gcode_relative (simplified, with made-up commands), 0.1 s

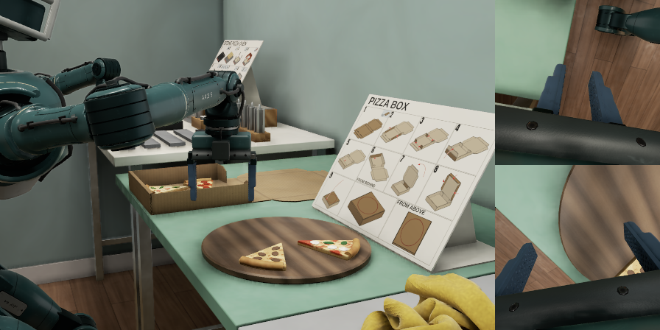R 418 -298 898, 0 0 -100, 92 -39 0, 102. L 296 257 906, 0 -17 -98, -100 -1 0, 28. Base. Camera 57 -1303 1198, 37 90 -22, 92 -38 0

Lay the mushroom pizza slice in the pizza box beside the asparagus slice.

T1 G91 G1 X2.7 Y-29.2 Z-1.5 A0.0 B0.1 C-7.1 S101.6
